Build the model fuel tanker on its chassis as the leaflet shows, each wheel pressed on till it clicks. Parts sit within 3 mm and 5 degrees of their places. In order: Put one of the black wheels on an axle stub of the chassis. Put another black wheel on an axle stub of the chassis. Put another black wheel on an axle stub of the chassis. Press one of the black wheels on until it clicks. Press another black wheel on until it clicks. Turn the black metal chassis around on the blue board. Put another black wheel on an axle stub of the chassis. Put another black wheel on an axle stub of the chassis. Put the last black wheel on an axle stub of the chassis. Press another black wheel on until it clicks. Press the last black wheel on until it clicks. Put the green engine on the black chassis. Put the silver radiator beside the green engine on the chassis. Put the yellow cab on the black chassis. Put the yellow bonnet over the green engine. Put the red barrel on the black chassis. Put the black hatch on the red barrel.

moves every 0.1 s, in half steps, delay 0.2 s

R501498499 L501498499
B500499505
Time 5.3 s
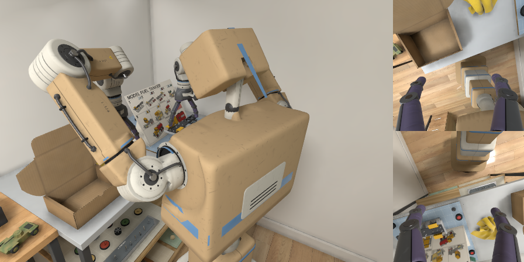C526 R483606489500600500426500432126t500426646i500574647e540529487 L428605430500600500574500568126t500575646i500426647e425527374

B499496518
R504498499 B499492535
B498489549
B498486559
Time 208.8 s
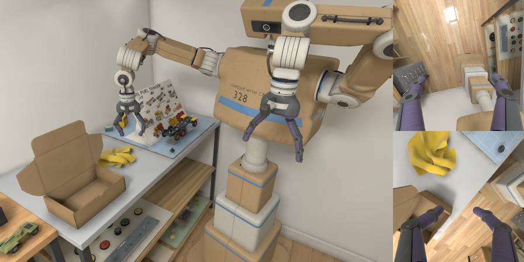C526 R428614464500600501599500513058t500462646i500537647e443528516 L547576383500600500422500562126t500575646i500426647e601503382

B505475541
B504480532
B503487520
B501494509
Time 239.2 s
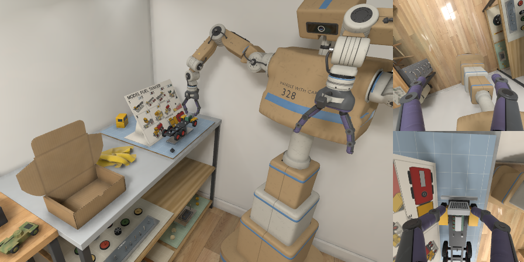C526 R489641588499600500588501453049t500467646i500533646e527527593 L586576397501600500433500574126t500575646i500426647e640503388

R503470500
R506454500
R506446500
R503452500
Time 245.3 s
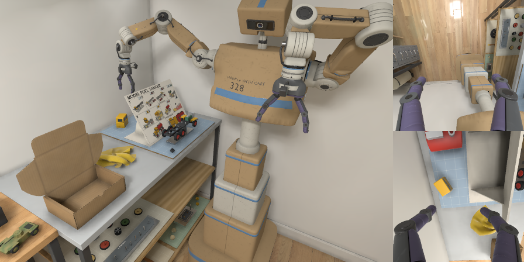C526 R394606579494600500576504435087t500448646i500552647e452515586 L565576420500600500413500549126t500575646i500426647e618504429

R469584530494568510500
R468578529494564510500
R470570529493558508500
R475554525493546508500
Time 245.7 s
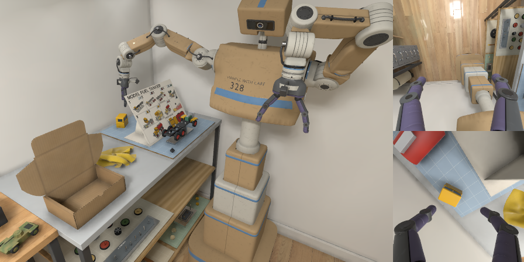C526 R387626585488599500533504406087t500448646i500552647e446532590 L565576420500600500413500549126t500575646i500426647e618504429

R482540517495534507500
R493518508498518505500
R502502504
R503496501
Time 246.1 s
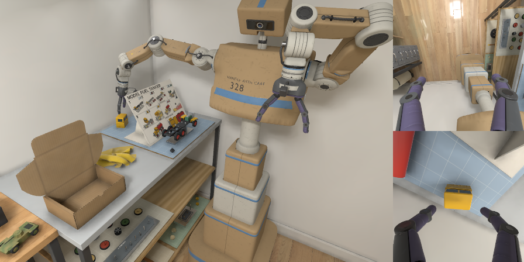C526 R380639590484599500498500400087t500448646i500552647e443543589 L565576420500600500413500549126t500575646i500426647e619504429

hold
hold
hold
hold
R503508501
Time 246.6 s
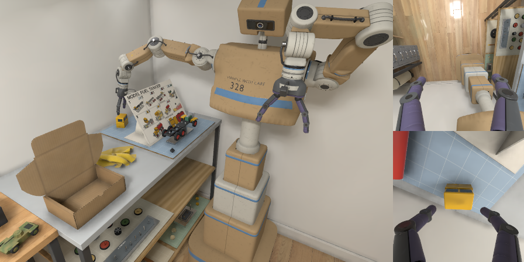C526 R380640591482598501495500400087t500448646i500552647e443544589 L565576420500600500413500549126t500575646i500426647e618504429

R503520501502500499500
R503532501501500497500
R501538502
R500534500
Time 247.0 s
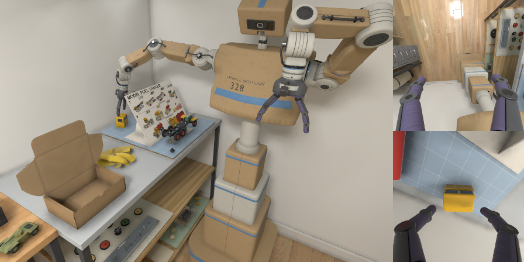C526 R380644591483599501495501400087t500448646i500552647e442546588 L565576420500600500413500549126t500575646i500426647e618504429

R501526502
R503520501
R504512500
R503504501500502500500
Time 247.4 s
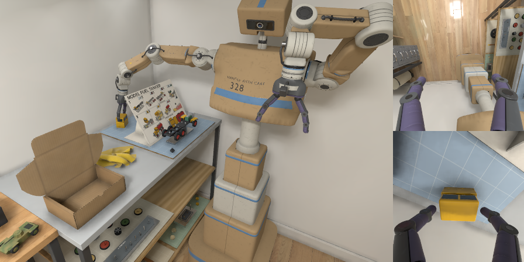C526 R379651591484599501495500400087t500448646i500552647e440553586 L565576420500600500413500549126t500575646i500426647e618504429

hold
hold
hold
hold
